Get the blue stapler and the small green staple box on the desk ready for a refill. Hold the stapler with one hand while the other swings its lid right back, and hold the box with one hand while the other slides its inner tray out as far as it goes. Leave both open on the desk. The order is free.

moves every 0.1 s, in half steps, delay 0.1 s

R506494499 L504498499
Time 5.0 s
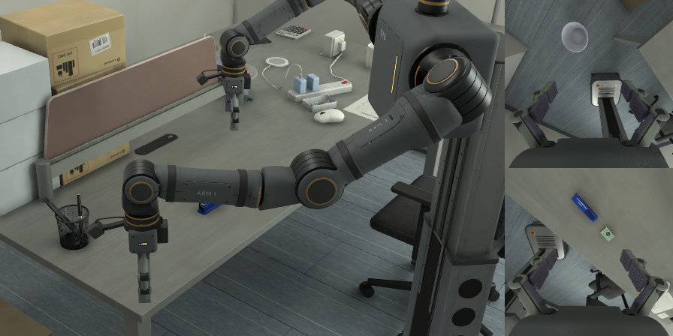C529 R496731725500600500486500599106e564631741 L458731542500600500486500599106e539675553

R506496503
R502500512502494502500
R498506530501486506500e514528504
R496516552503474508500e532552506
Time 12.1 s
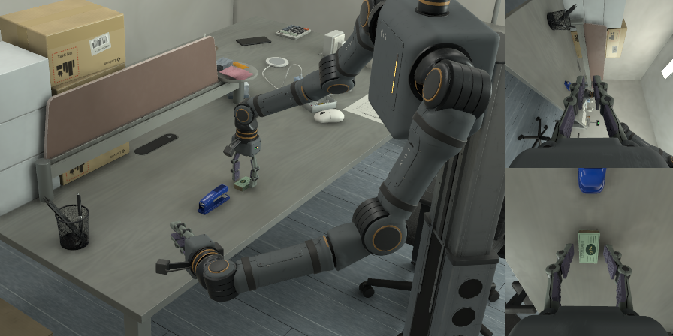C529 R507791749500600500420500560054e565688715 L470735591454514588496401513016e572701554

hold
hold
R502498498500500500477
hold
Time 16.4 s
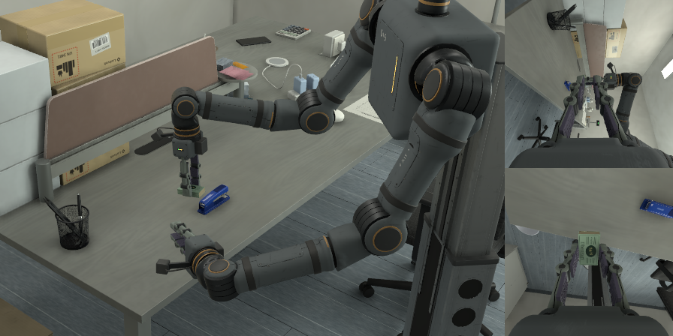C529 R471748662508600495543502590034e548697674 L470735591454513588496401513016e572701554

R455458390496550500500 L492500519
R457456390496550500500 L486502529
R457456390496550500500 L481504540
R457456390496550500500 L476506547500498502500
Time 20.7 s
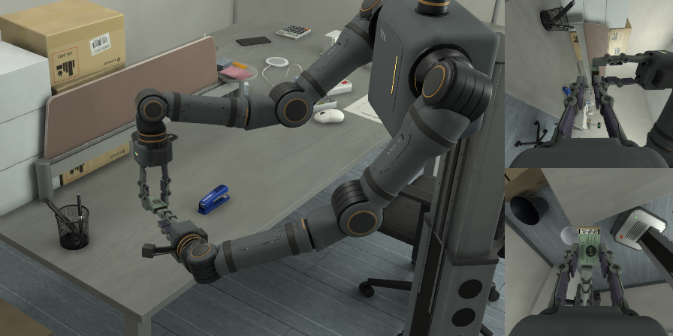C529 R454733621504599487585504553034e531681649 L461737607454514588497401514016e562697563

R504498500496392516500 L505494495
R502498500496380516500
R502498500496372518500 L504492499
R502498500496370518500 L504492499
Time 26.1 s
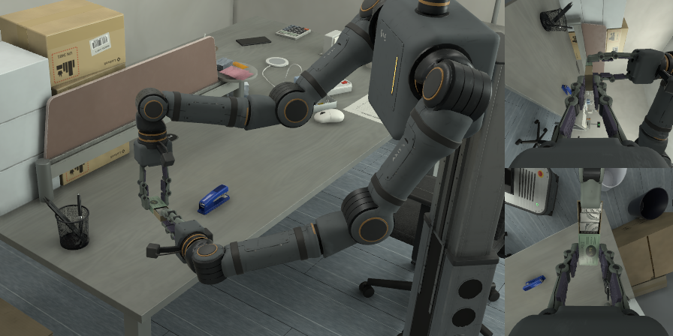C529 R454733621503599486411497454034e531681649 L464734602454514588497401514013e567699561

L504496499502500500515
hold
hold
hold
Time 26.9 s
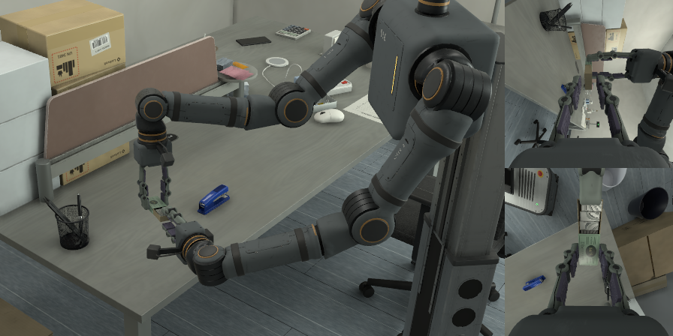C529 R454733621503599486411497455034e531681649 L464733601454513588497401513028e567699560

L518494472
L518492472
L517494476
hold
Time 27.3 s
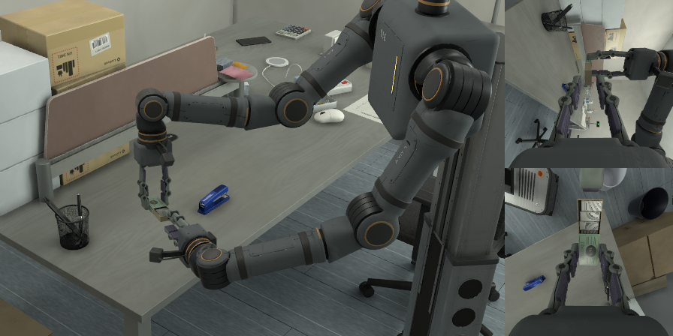C529 R454733621503599486411497455034e531681649 L466733597454513588497401513028e570700558

L507496493
hold
hold
hold
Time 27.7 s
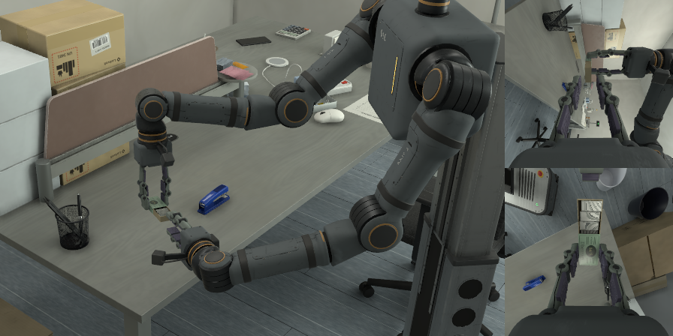C529 R454733621503599486411497455034e531681649 L468732595454513588497401513028e571701557

R507500511500502500500 L504498497500500502520
R513506524500504500500 L507496491
R524516549502512500500 L512494481
R533524573502518500500 L517492474498500500500
R544532598502524500500 L520488468496502501500
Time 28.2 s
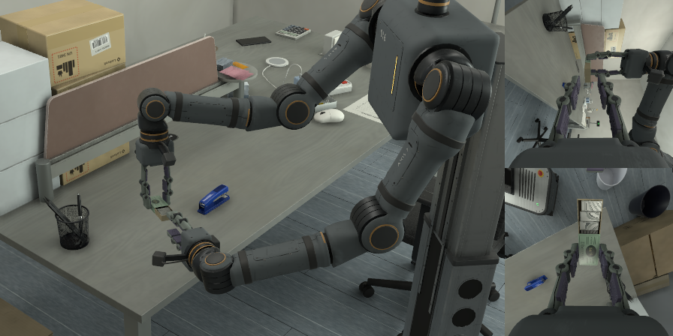C529 R455734624503599486410497457034e533684651 L468732594454513588498401513037e572701556

R550538615504528500500 L518482466493504505500
R555542626504530500500 L514472469488508513500
R555542628504532500500 L507462477482510518500
R557544628504532499500 L500454482477514523500
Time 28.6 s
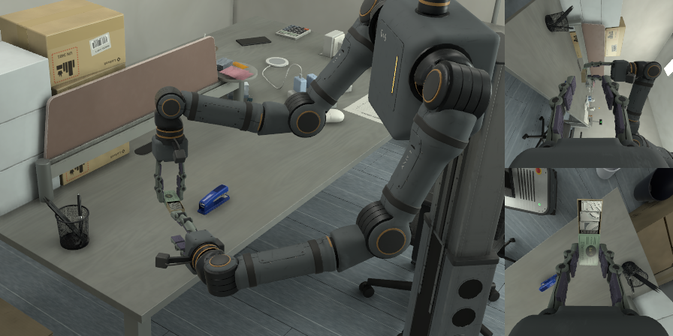C529 R462740641500599488405497470034e542693661 L471730588455515588500401517048e574701552

R555544628504532499500 L498446488472516527500
R557544628504530499500 L495444489470518529500
R555542628504530499500 L493442489468518530500
R557542628504530499500 L493442489468518530500
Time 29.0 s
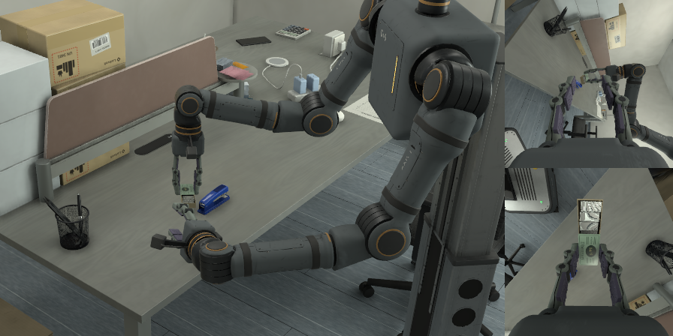C529 R471747661499599490401497487034e552699676 L470723586460522589515406530048e573701550

R557542628506532499500 L493442489468518530500
R557544628506532499500 L493442489468518528500
R557542628504532499500 L493444489468518528500
R557542628504532499500 L491442489470518531500
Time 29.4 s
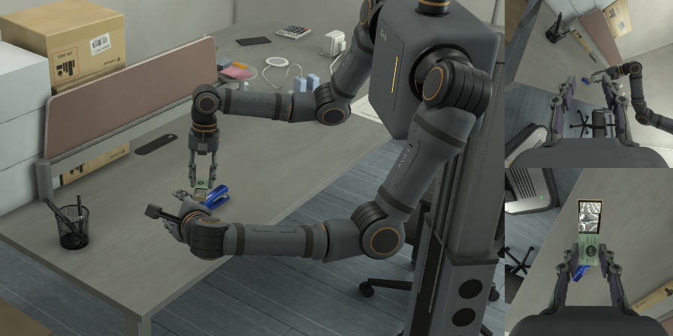C529 R479754682498600492400498505034e562699694 L469714584465531588534416543048e569699548

R557542628504532499500 L493444489470518531500
R555542628504532499500 L493442489470518531500
R555542628504530499500 L493442489468518530500
R557542628504530497500 L492442487468518528500
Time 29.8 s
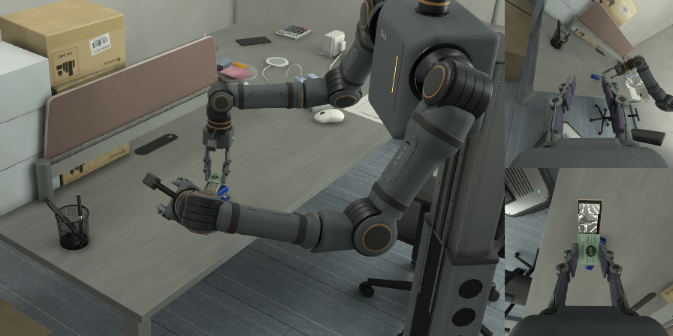C529 R488762702497600495403499522034e570693709 L467705582467541585551432552048e565697547

R557542626504532497500 L492442487468518528500
R557542626504532497500 L492442487468518528500
R555542626504532499500 L494442487468518530500
R555542626504532499500 L494442487468518530500
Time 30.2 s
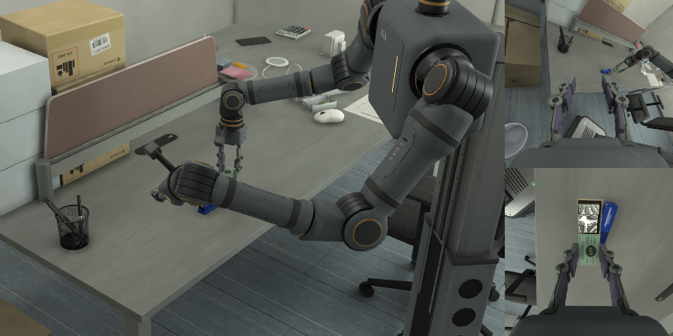C529 R496769723499600497408500539034e575686719 L466696581468550580566451557048e560693547

R555542624504530499500 L494442487470520531500
R549550609504526499500 L494442487470520531500
R540558588504522499500 L492442487470518531500
R527568560502516500500 L492442487468518530500
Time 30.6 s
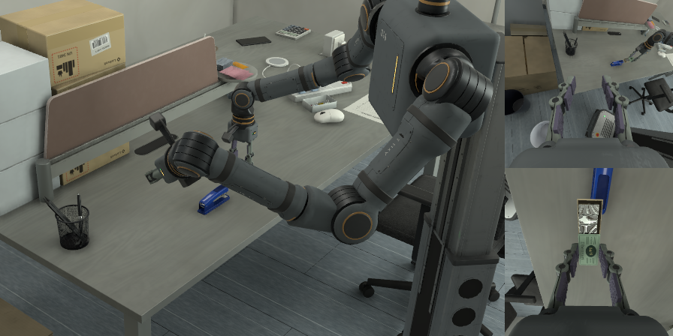C529 R505777743500600498416501554034e575683723 L464687579467558574579473556048e555690547

R518572532502510500500 L492444487468518528500
R510564513 L494448487471516527500
R506550501 L494452487475514523500
R503532494 L497462490479512520500
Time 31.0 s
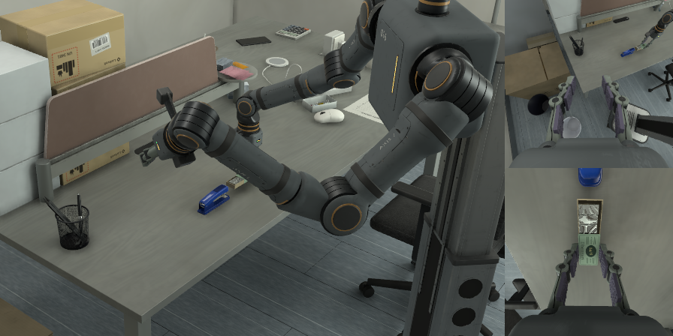C529 R508788751500600499420500560034e568686718 L462678577464565567586496550048e550686549

R501516494 L499472492486508514500
hold
hold
R502498498
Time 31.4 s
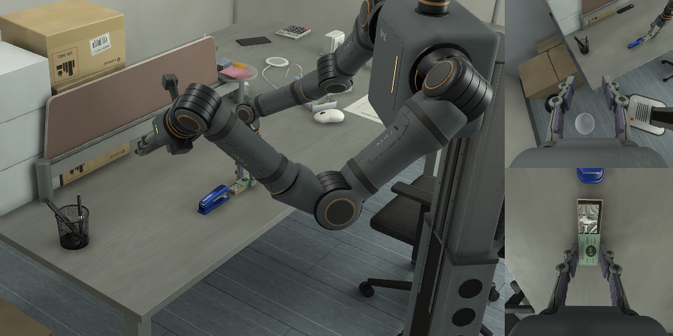C529 R508792751500600499420500560034e564688715 L461673576462568562589508545048e547684549

hold
L502498498
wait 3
R503496494 L502500496
hold
hold
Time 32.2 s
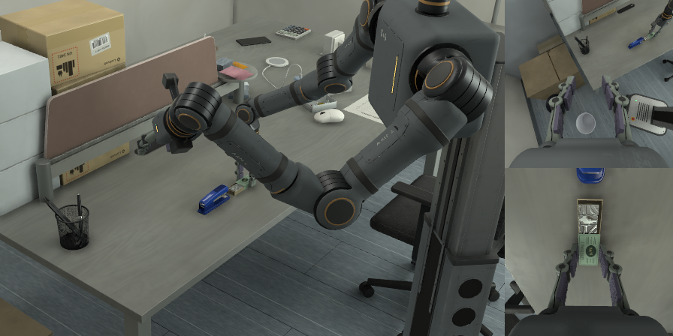C529 R508792751500600500420500560034e564688715 L461673576462568562589509545048e547684549

L504498497
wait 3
R502496498500500500522
hold
hold
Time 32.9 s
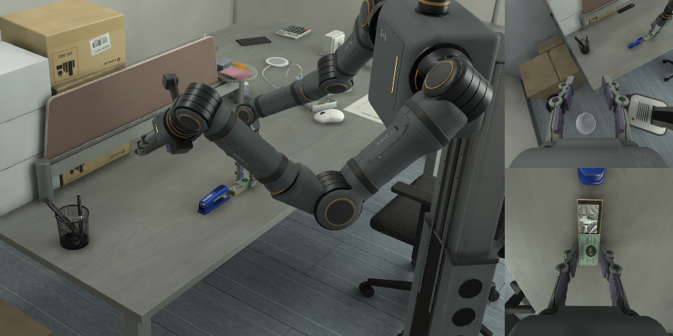C529 R508792751500600500420500560034e565688715 L461673576462568562589509545048e547684549

hold
hold
hold
R502492498
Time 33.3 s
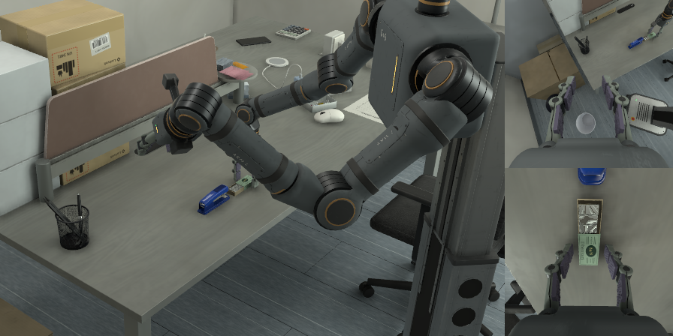C529 R508792751500600499420500560056e564688715 L461673576462568562589509545048e547684549

R502486498
R502472500
R502454500
R500440496500500500503
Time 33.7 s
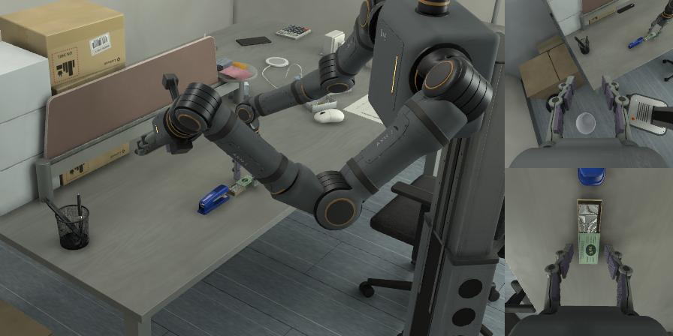C529 R508791751500600500420500560056e566687716 L461673576462568562589509545048e547684549

R497428490500500500503
R489432478498500502503
R474442463494498503503
R459460441489498507503
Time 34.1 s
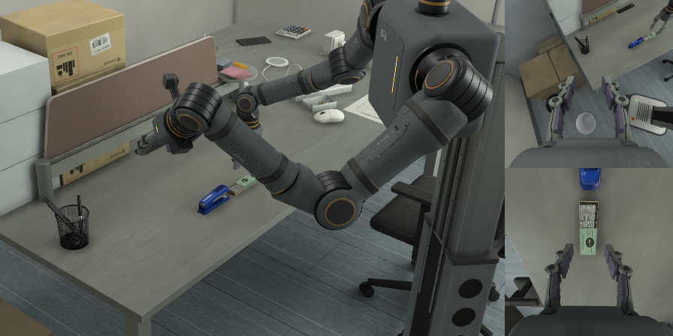C529 R507781750500600500420500560056e573684722 L462673576462568562589509545048e547684549

R445478423487498508503
R438490414487498510500
R438498416487498510500
R447498427489498509500
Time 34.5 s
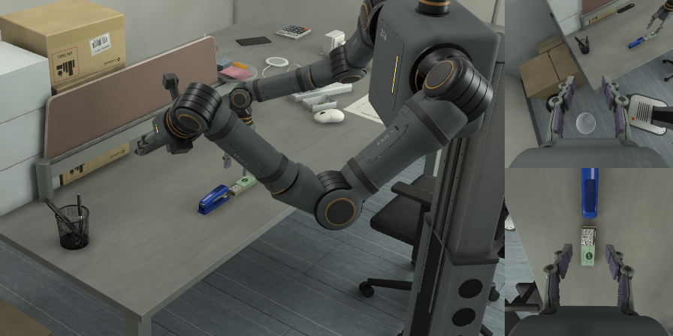C529 R500777739496600494419500559059e573684722 L461673576462568562589509545048e547684549

R462498445
R476500465496500503500
R490502483
R497504492
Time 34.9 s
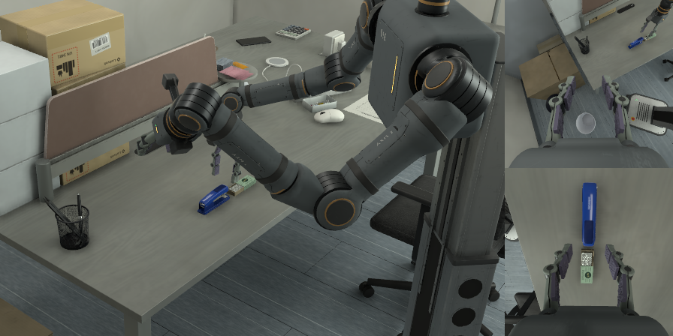C529 R492777730492599489419500558059e569687717 L461673576462568562589509545048e547684549

hold
hold
hold
hold
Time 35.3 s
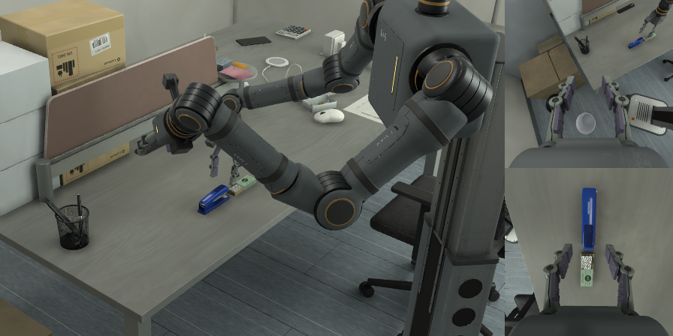C529 R491778729492599489419500559059e568688716 L461673576462568562589509545048e547684549

R502506498500500500487
R502516498
R502536498
R504550499
R504560499
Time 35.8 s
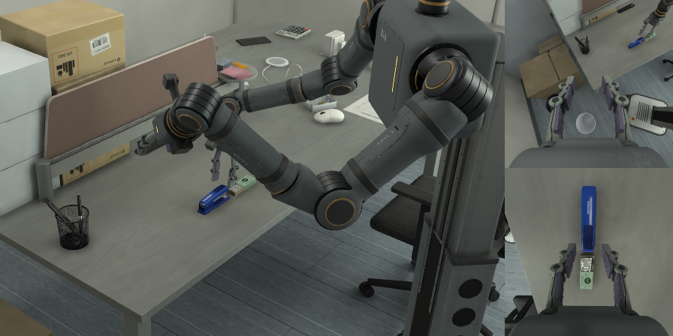C529 R491781729492599488419500559046e567689714 L461673576461568562589509545048e547684549

R504558499
R502548496
R502534496
R502520498
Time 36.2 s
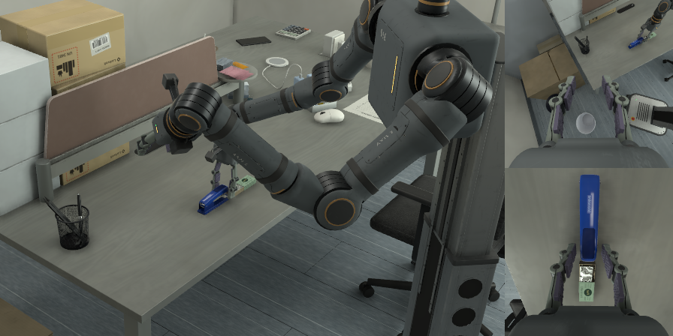C529 R491791729492599488419501559046e561691709 L461673576461568562589509545048e547684549

R502512498
R504504499
hold
hold
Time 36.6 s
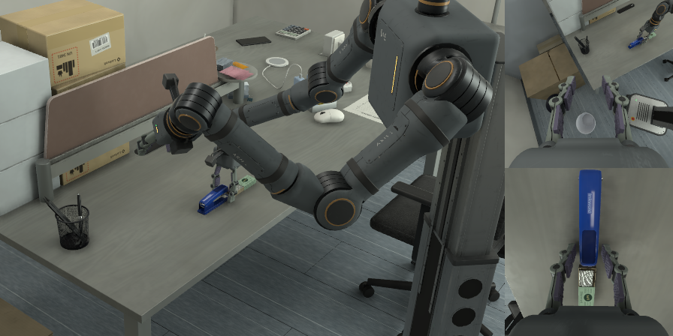C529 R492793729492599488419500559046e558691707 L461673576462568562589509545048e547684549

R502496498500500502460
R502496498500500502460
R502496498500500502460
R502498498500500500463
hold
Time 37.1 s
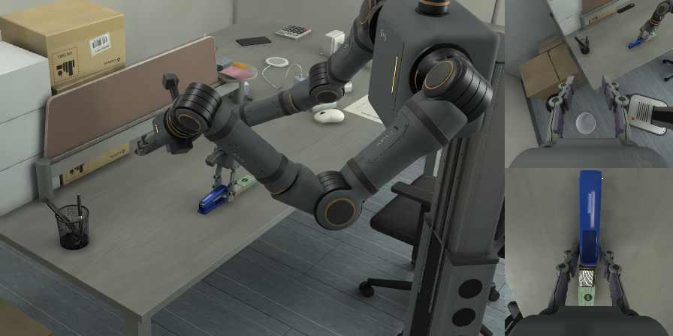C529 R492793729491599488419500559033e558691707 L461673576462568562589509545048e547684549

hold
hold
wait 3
R502492498
R502482498
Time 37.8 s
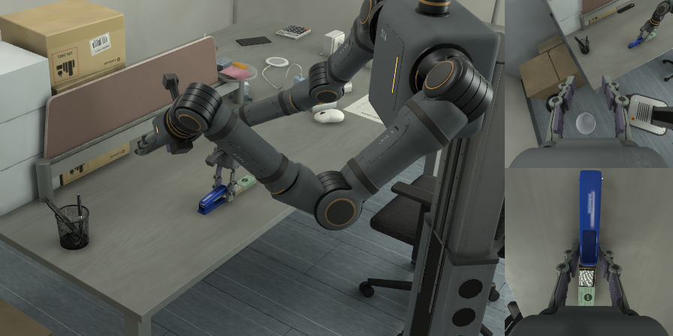C529 R492793729491599488419500559033e558691707 L462673576461568562589509545048e547684549

R500462498
R501444492500498500500
R495426475500494502500
R489418456500488502500
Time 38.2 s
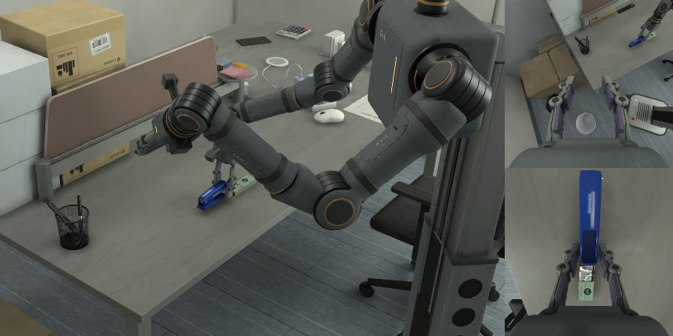C529 R491788728492599489419500558033e562691709 L461673576462568562589509545048e547684549

R479416429498482504500
R471418408496478503500
R465420391496474503500
R462420382496472503500
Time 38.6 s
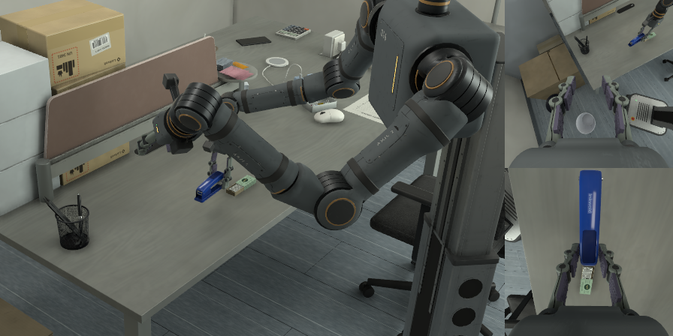C529 R488775718491599488414498550033e569690713 L462673576462568562589509545048e547684549

R459420378496470503500
R458420380496470503500
R459420378494470503500
R460420380494472503500
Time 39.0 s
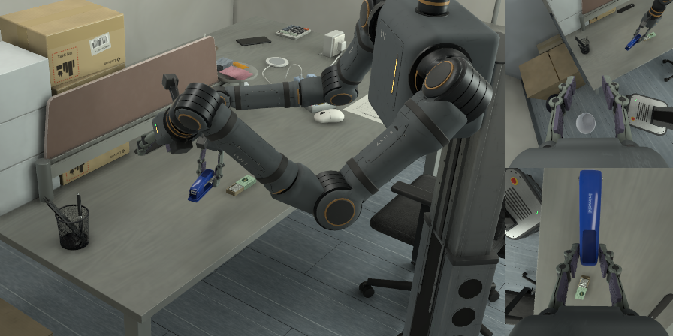C529 R481763699492598484407498536033e567693709 L461673576462568562589509545048e547684549

R461420378494472503500
R460420380494470503500
R461420378494470503500
R460420380496470503500
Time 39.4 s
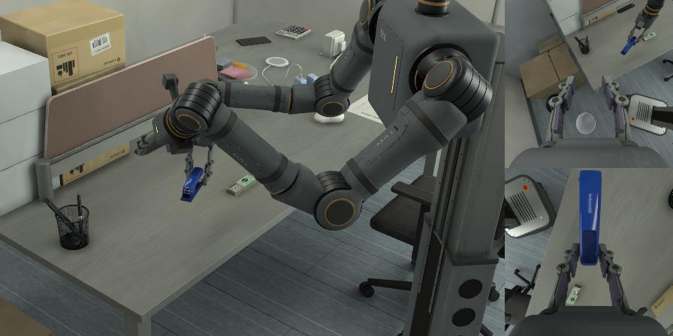C529 R474750680493598480402497520033e561697699 L461673576462568562589509545048e547684549

R460420380496470503500
R460420380496470503500
R460420380494472503500
R460420380494472503500
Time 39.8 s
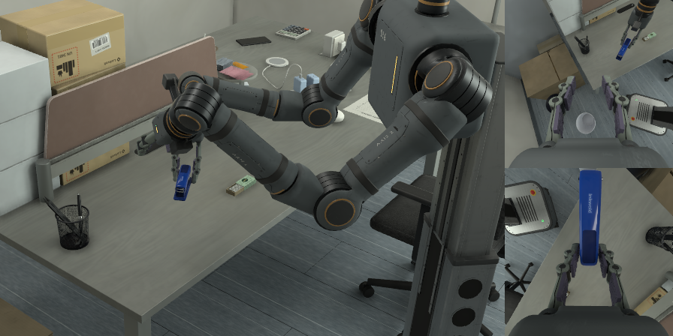C529 R467738661495597477400496504033e552698684 L461673576461568562589509545048e547684549

R460420380494472503500
R462420380494470503500 L502498500
R462420380494470503500 L500500504
R462420380492470501500 L497504510
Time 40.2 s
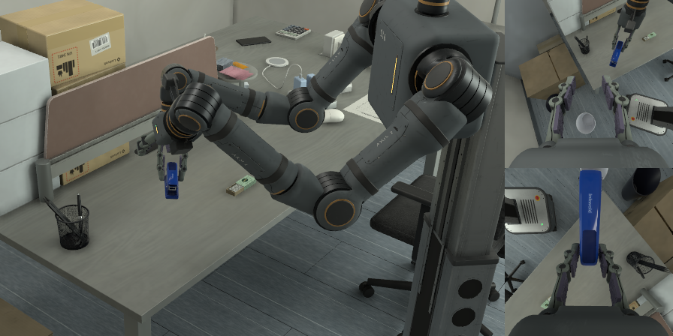C529 R461726642498596474401494488033e542694669 L461673575461568562589509545048e547684549

R462420380492472501500 L491512521
R462420380494472501500 L486520533
R462420380494472503500 L480526544
R462422382494470503500 L477530552
